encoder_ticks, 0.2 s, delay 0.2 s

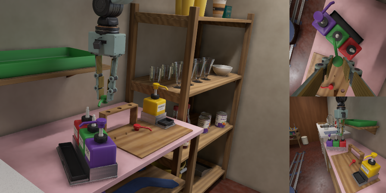R joints -4 47 80 0 53 84, 938 70 253, 0 0 -100, 98 18 0, 33. Torso joints 206. Base. Camera 158 827 580, 58 -76 -29, -78 -63 7
1998,2588,2956,2048,2648,3001,33,206,0,0,2048

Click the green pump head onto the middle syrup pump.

1959,2572,2979,2051,2641,3435,0,206,0,0,2048
